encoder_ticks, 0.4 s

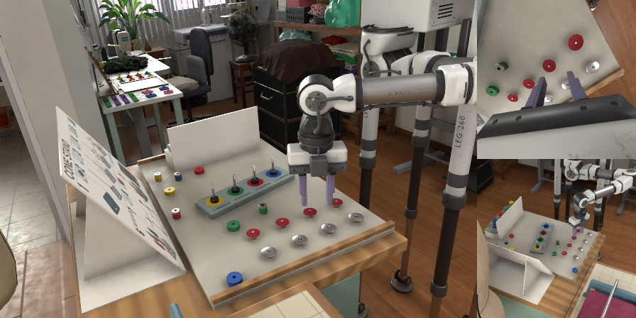R joints -85 98 87 126 81 88 83, 600 144 68, 0 -1 -100, -84 55 0, 41. Torso joints 628. Base. Camera 1040 666 501, -41 -80 -44, -86 50 -10
1077,3161,3036,3478,2973,3046,2992,41,628,0,0,2048

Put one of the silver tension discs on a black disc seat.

1045,3150,3056,3427,2995,3045,3076,41,628,0,0,2048
